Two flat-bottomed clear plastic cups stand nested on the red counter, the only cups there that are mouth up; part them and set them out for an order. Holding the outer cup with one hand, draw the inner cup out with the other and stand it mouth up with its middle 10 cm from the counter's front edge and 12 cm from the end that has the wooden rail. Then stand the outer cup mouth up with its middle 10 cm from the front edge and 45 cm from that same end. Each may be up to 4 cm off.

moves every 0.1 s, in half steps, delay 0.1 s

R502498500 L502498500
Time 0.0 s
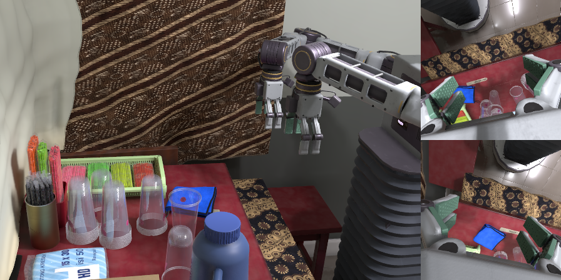C525 R553660644500600500517500401112e595618735 L565641560501600500517500401112e639597493

L498502500500500502500
L490510502500500508500
L476524503498500516500
L460542503495500524500
L448556504495500532500
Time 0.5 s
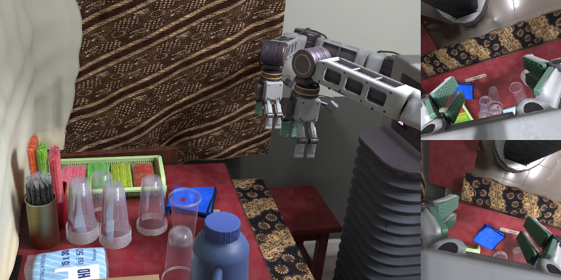C525 R553660644500600500517500401112e595618735 L561644560493600499517500401112e639598493

L440564504495500536500
R502496500 L436564506495500538500
L436566506493500540500e486520504
L436564506493500542500e486520504
L436564506495502540500e482526505
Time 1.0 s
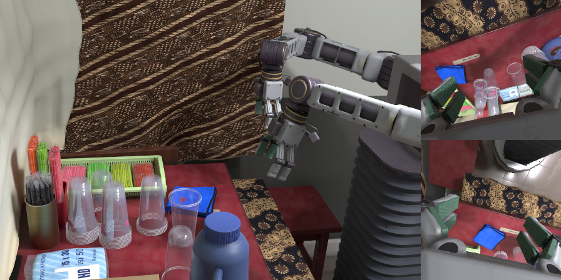C525 R553660644500600500517500401112e595618735 L544662561463593493518499402112e636603492

L436566506495502540500e478530507
L436568504495500540500
L438566506493500542500
L438564506493500542500
L436564506495502540500
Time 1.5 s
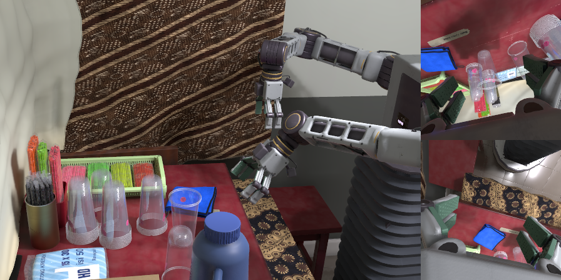C525 R553660644500600500517500401112e595618735 L527680562434574488518499402112e630611495

L436564506495502540500
L440562504495500538500
L444560504495500536500
L460548513497502530500e463528543
L480532515497502520500e458464559
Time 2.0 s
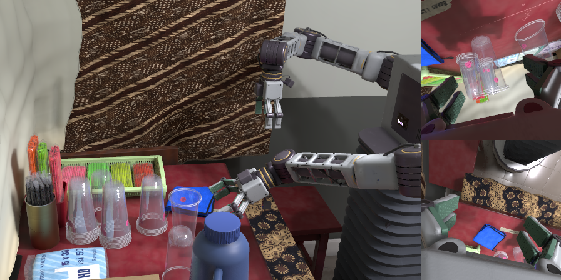C525 R553660644500600500517500401112e595618735 L511696564414549485518500402112e621625502

L488510502498500512500e462424565
L492500490498498506500e477442547
Le489480522
L502496496
hold
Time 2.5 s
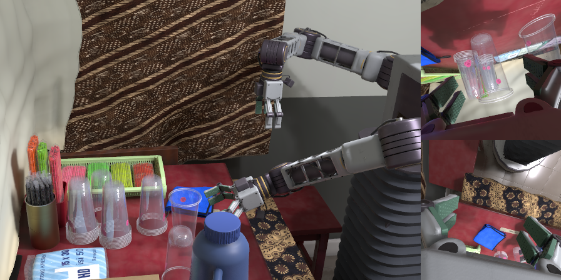C525 R553660644500600500517500401112e595618735 L508699564411542484517500402112e615615513

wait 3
L502496500
hold
hold
L492502502
L478510503
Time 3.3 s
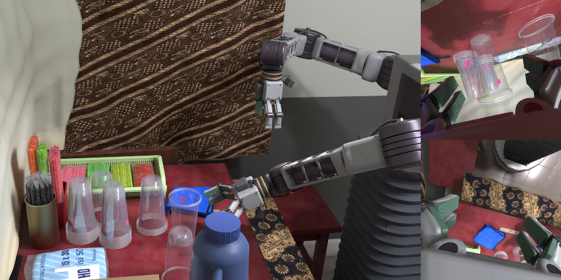C525 R553660644500600500517500401112e595618735 L508699564411542484517500402112e615615512

L454524503
L436532500500500500486
L436530496
L448522492500500500475
L464514493
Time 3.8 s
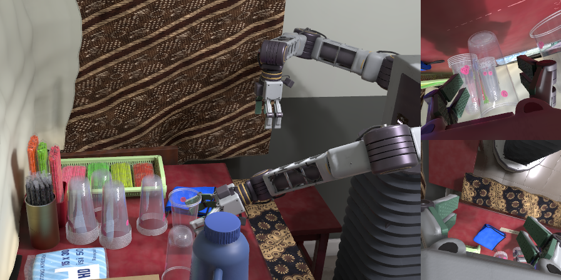C525 R553660644500600500517500401112e595618735 L494707564411542484518500402096e610622520

L476508493
L488500496
hold
hold
L502498500500500502488
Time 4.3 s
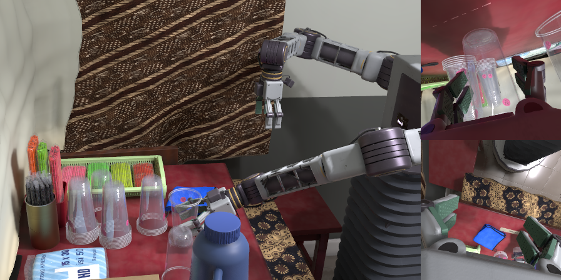C525 R553660644500600500517500401112e595618735 L489709563411543484518500402084e608626523

hold
hold
hold
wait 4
L502496496
hold
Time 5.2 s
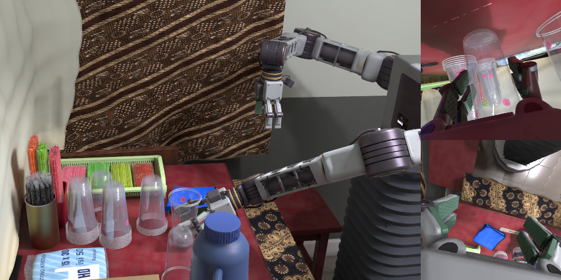C525 R553660644500600500517500401112e595618735 L489709563411542484518500402072e608626523

hold
hold
L504496500500502500497
L504496500500500500497
L502496498500500500500
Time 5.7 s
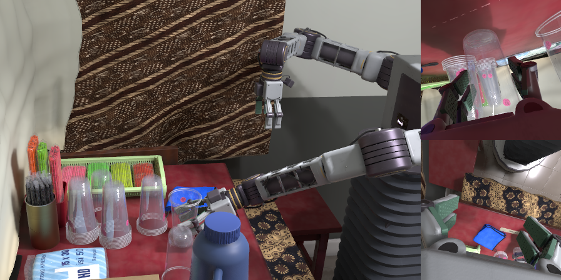C525 R553660644500600500517500401112e595618735 L489709563411542485517500401072e608626523

hold
hold
hold
R496498488500502500500 L510488500
R489498474500506500500 L522480503
R474498449500510500500 L544474505e508474484
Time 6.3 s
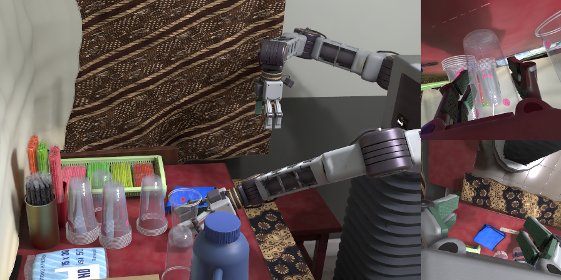C525 R553660643500600499517500401112e594618734 L490708563411542484517500401071e608625522

R462498427500514502500 L564476510e513470478
R453498410500518502500 L579480524e513472480
R449498402500520502500 L587492535e506476494
R447498402500520502500 L581498545e500482506
R447498402500520502500 L569496546
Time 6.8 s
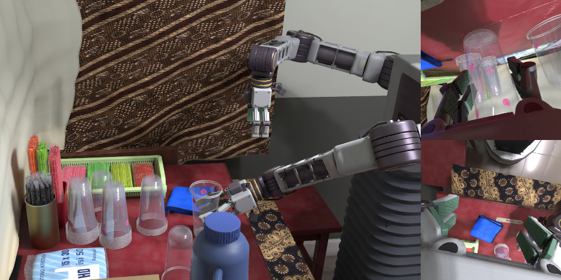C525 R542660625501600500503500400112e585617715 L506704568411542485517500401071e612617517

R445498402500522502500 L549496538
R447502402500520502500 L529498523
R449510406500520504500e492500378 L516498512
R453522412500520504500e502506384
R460538427498514504500e505520400
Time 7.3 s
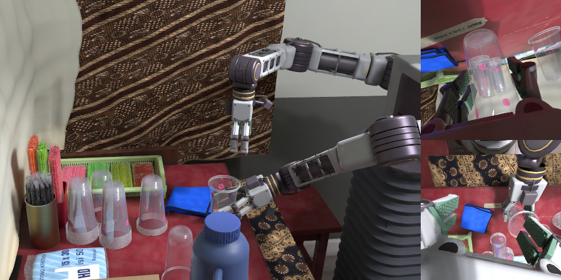C525 R528662599501600501485501401112e579616685 L517704576411542484517500401071e611616518

R470556441e507532414
R479554463e506526438
R489538482e503520460
R496518494
hold
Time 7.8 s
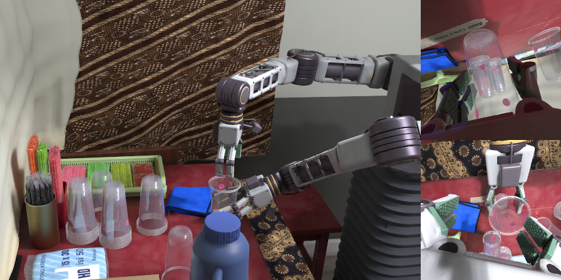C525 R520674586501600501479501402112e581621667 L517704576411542484517500401071e611616518

R502498502
hold
hold
hold
R504496504
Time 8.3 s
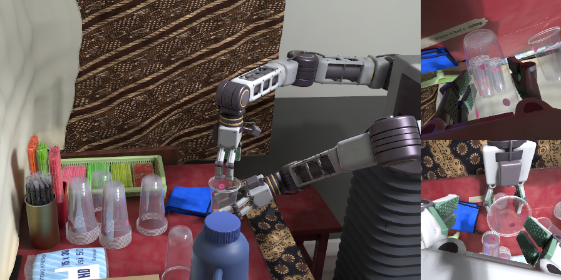C525 R520675585500600500479500402112e581621667 L517704576411542484517500401071e611616518

R506494504 L502496504
hold
R504494502
hold
hold
R502500502500500500460
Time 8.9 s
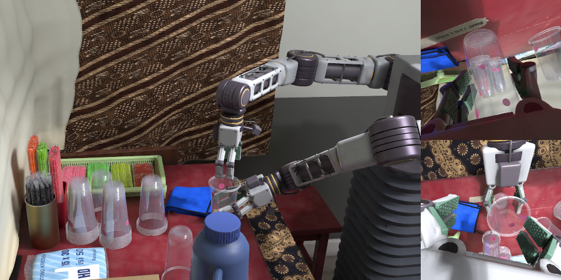C525 R520674586500600500479500402112e581621667 L517704576411542484517500401071e611616519

R502502502500500500460
R502506502500500500460 L500498502
R502508500500500500460
R502510500500500500460
R502508502500500500472
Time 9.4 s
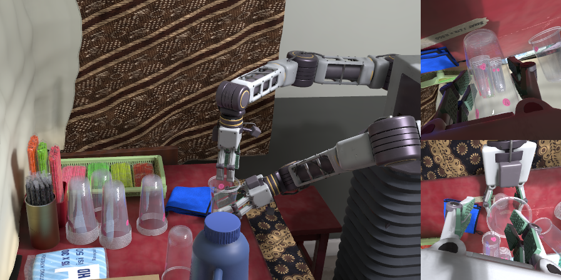C525 R520676585500600500479500402061e581622667 L517704576411542484517500401071e611616519

R502506502
R502502502
R502500502
hold
R502498502500500500474
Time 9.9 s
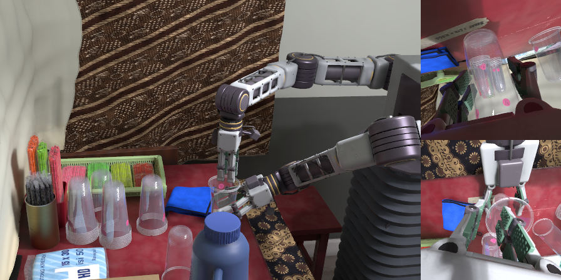C525 R520678585500600500479500402032e581623666 L517704576411542484517500401071e611616519

hold
hold
hold
hold
hold
R504490502
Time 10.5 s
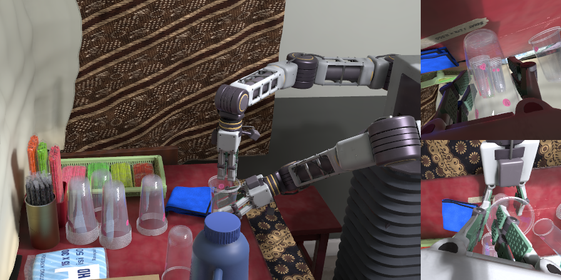C525 R520678585500600500479500402015e581623666 L517704576411542484517500401071e611616519

R504480502
R504458502
R502436502
R502414504
R502398502e513456474
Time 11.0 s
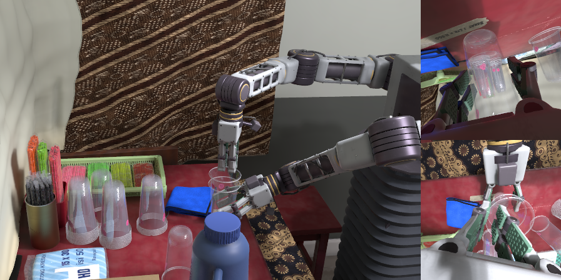C525 R520669585500600500479500402015e581620666 L517704576411542484517500401071e611616519

R502386502e519444469
R502386504
R501392520
R497406540
R490436574 L502496502
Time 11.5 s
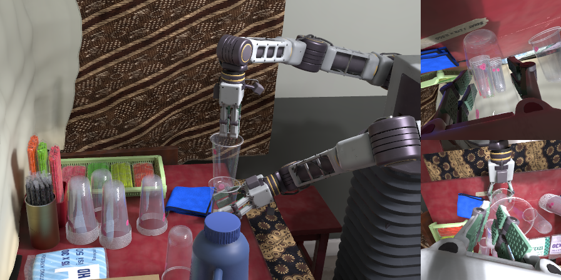C525 R520641587500600500479500402015e584607662 L517704576411542484517500401070e611616519

R487472600
R484498614e485506598
R484514614e489510594
R487530608e493520590
R489544600e495530582
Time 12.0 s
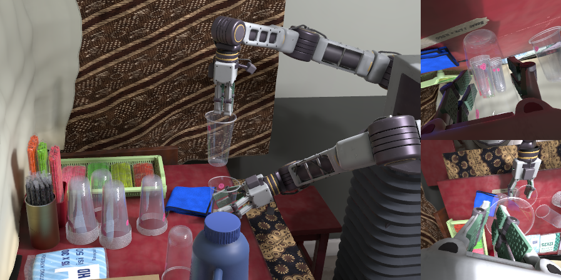C525 R515637613500600500479500402015e582605683 L517704576411542484517500401070e611616519

R489554596e500534576
R489560594e504534572
R489560592e506532566
R489560592
R489560590
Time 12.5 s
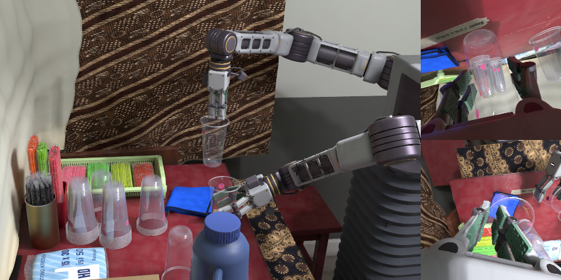C525 R511652638500600500479500402015e582612706 L517704576411542485517500401070e611616519

R489562590
R487560590
R489560588e515528544
R492568576e517524539
R494572562
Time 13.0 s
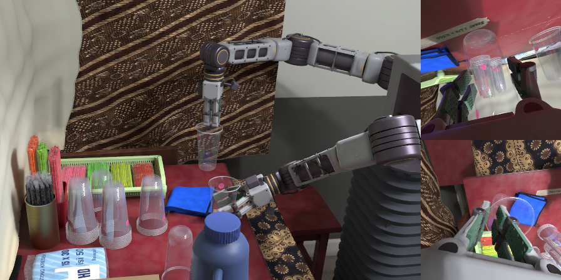C525 R507669661500600500479500402015e587621722 L517704576411542484517500401070e611616519

R499566534
R500546510
R502530496
R504518496
R504508498
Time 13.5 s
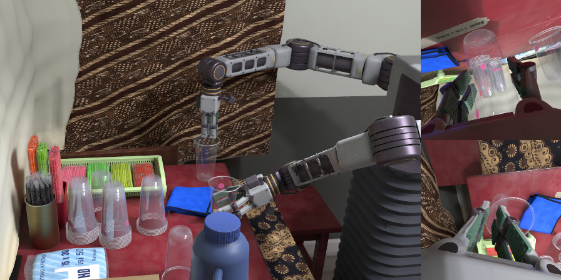C525 R506684667500600500479500402015e589626726 L517704576411542484517500401070e611616519

hold
hold
hold
R502498498
hold
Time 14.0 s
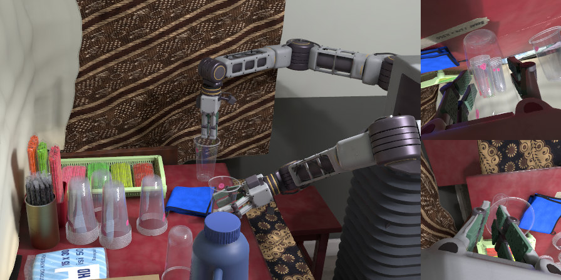C525 R506684667500600500479500402015e589627727 L517704577411542484517500401070e611616519

hold
hold
R504496498
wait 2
R502496500
R502496500500500500517
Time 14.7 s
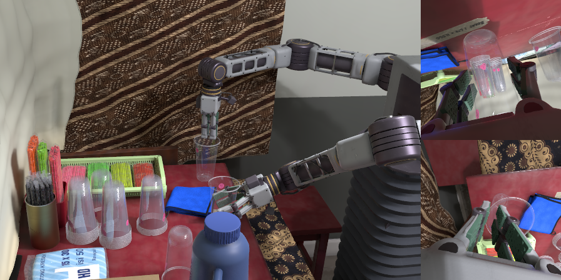C525 R506684667500600500479500402015e589627727 L517704576411542484517500401070e611616519

hold
hold
hold
R502494498500500500540
R504486498500500500540
